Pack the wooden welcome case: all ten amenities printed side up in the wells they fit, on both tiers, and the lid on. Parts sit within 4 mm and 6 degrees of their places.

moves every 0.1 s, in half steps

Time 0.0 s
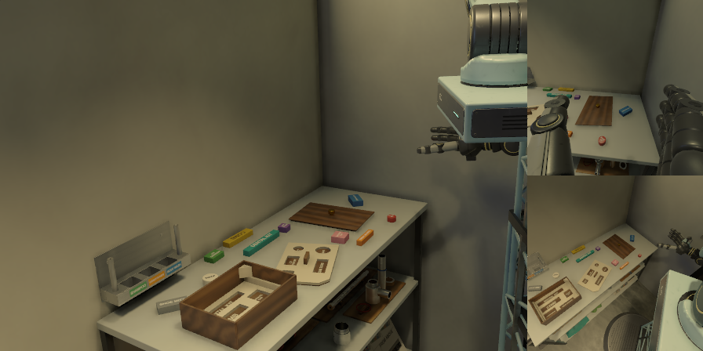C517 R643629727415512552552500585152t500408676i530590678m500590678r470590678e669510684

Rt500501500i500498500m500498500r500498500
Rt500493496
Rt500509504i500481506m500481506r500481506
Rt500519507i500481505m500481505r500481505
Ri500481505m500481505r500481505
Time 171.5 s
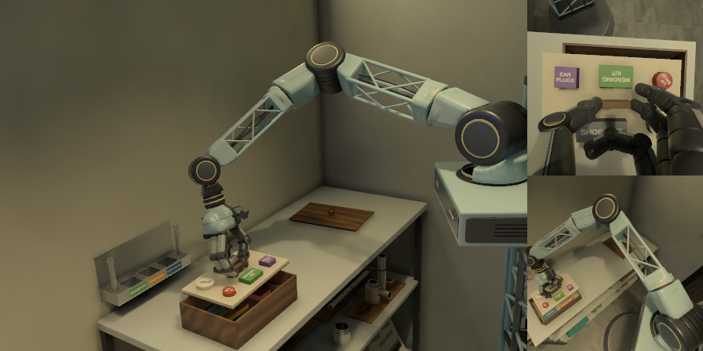C517 R471671597525594477440497420044t500467675i530541678m500535679r470475619e545546650

hold
hold
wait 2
R502498490
R505498479499500501500
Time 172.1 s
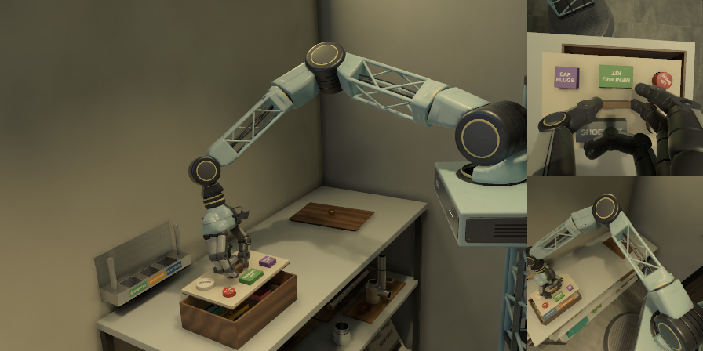C517 R471671596525594477440497420044t500467675i530541678m500535679r470475619e545546650

R506500472497500503500
R508502473497500503500
R508506476497500503500
R506508478497502503500
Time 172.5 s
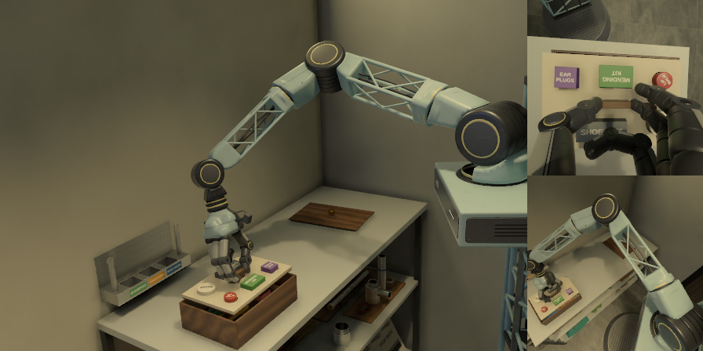C517 R472672590523594476440494420044t500467675i530541678m500535679r470475619e545545649

R505512485
R502512493
R500510500
R500508500
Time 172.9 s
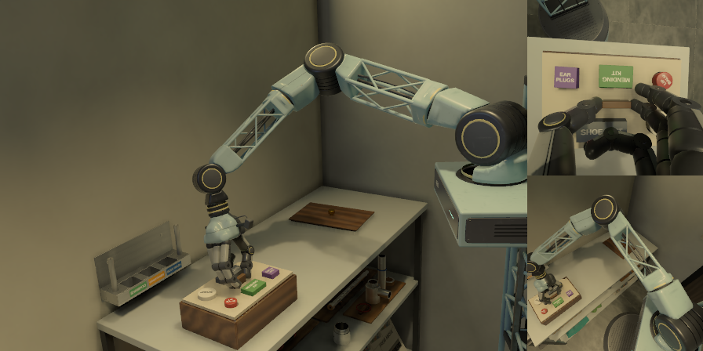C517 R473675589523594475439494421044t500467675i530541678m500535679r470475619e544547649

R501506501
R500506500
hold
hold
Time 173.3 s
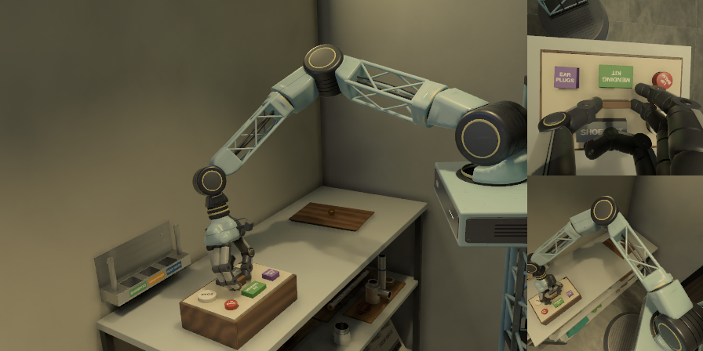C517 R473676589523594475439494421044t500467675i530541678m500535679r470475619e544548649

hold
hold
hold
R500510500
R500522500e497518503
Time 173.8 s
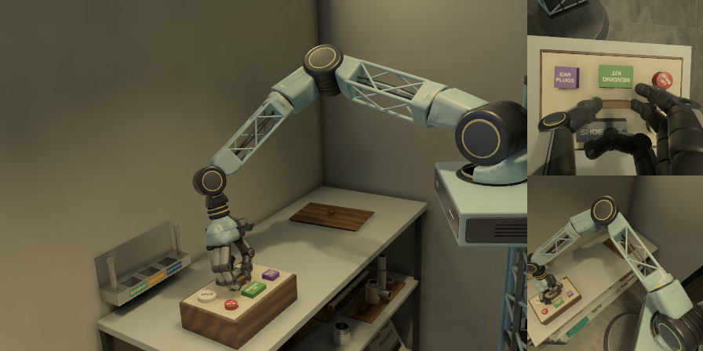C517 R473677589523594475439494421044t500467675i530541678m500535679r470475619e544548649

R500528500e497520503
R501526501e497518503
R501522501e496516501
R500520500e493516498
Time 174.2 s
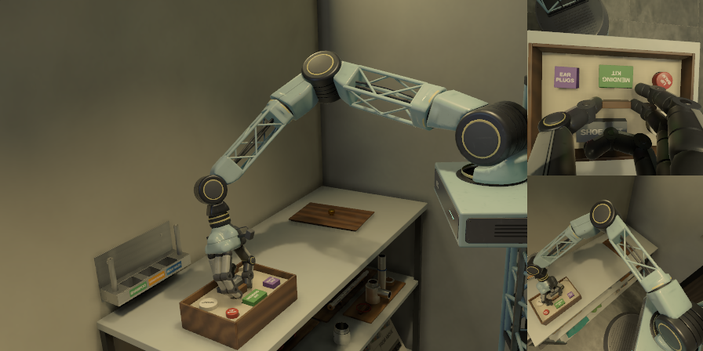C517 R473683589523594475439494421044t500467675i530541678m500535679r470475619e542553649

R500514500e497510500
R500508500e499508501
hold
hold
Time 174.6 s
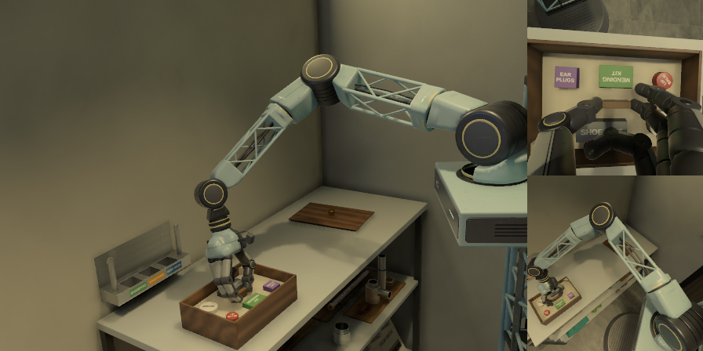C517 R473686589523594475439494421044t500468675i530541678m500535679r470475619e542555649

Rt500496501
Rt500494501
Rt500493501
hold
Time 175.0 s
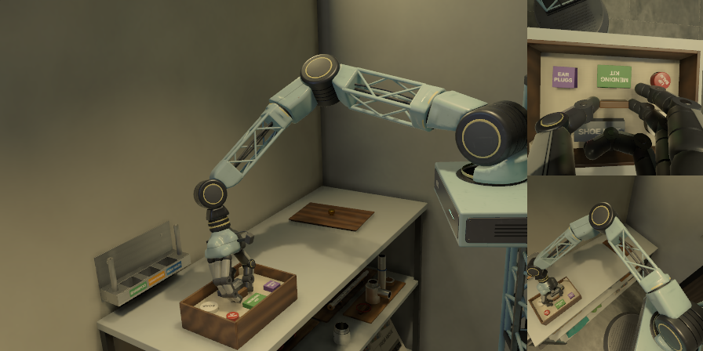C517 R472685588523594475439494421046t500462676i530541678m500531679r470475619e542554649

Rt500499501
Rt500504500
Rt500497500m500509500
Rt500495500m500512500
Rt500493499m500512500
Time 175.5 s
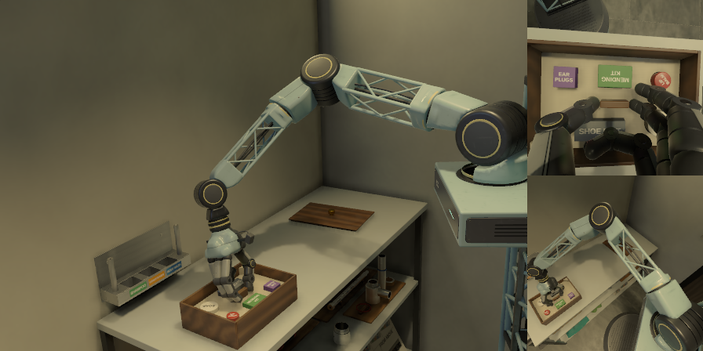C517 R473685589523594475439494421053t500460676i530541678m500537679r470475619e542554649

R501504499t500492499m500508500
R501504499m500501500
Rt500497500m500497500
Rt500500502m500496500
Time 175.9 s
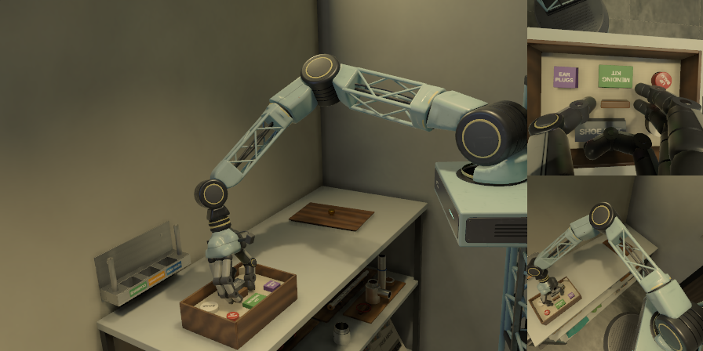C517 R473686589523594475439494421063t500455675i530541678m500542679r470475619e542554649

R500502500t500504503
Rt500508503m500498500
Rt500510502
Rt500512500
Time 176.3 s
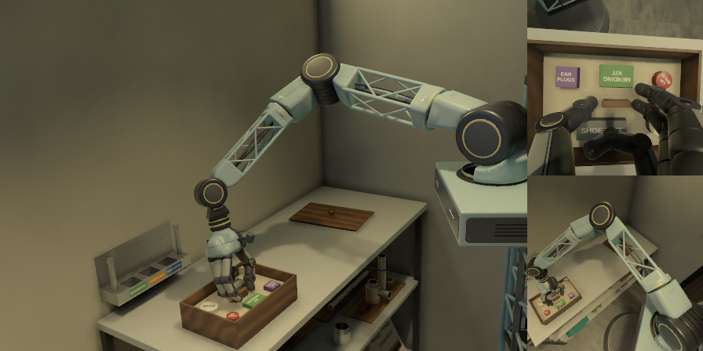C517 R473685589523594476439495421057t500459678i530541678m500539679r470475619e542554649

Rt500510498
Rt500506496
R500502497t500500495
R500486497t500494495
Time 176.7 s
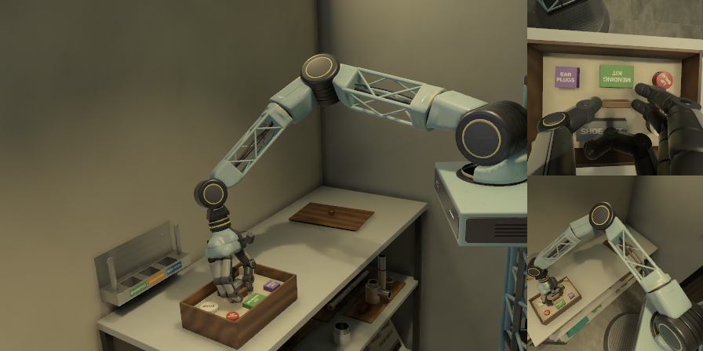C517 R473686589523594476439494421050t500466675i530541678m500539679r470475619e542554649

R500468500t500488496
R501462501t500489500
R500470500t500495503
R500484500t500500503m500501499
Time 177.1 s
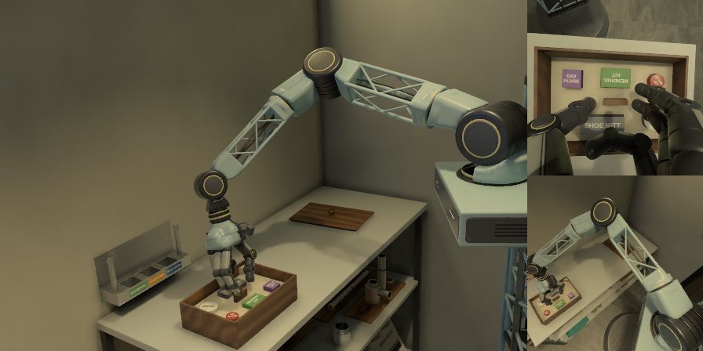C517 R473679589523594475439494421061t500455673i530541678m500539679r470475619e543549649

hold
Rt500502501
hold
Rm500501500r500500501
Rt500493503i500511502m500508502r500506521
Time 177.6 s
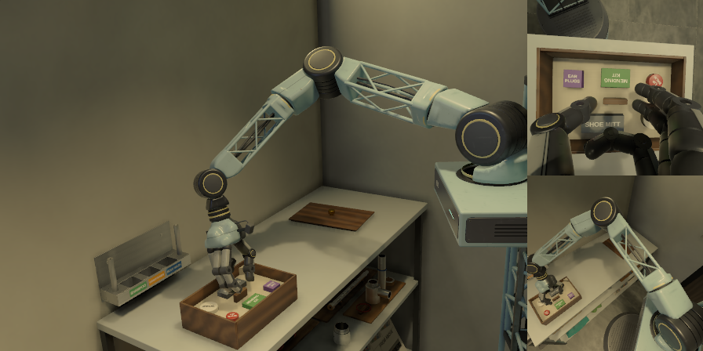C517 R473678589523594475439494421059t500457675i530541678m500540678r470475619e544549649

Rt500477505i500535501m500524504r500540554
Rt500461503i500564491m500534503r500606556
Rt500458498i500562483m500540498r500632521
Rt500471496m500528496r500603489
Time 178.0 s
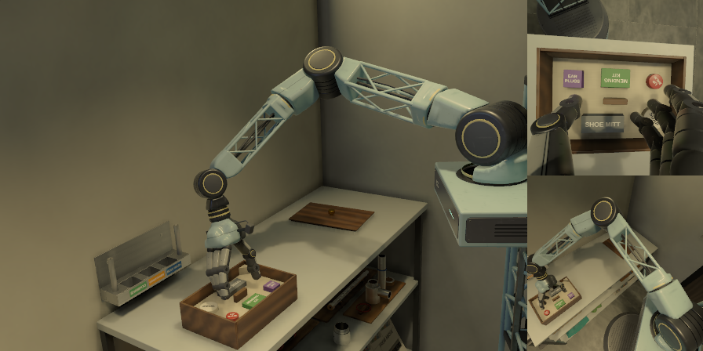C517 R473678589523594475439494421129t500423680i530600673m500575682r470567684e544549649

Ri500518489r500549480
Rt500494497i500512491r500517489
Ri500510492r500513490
R500498500t500499499m500499500
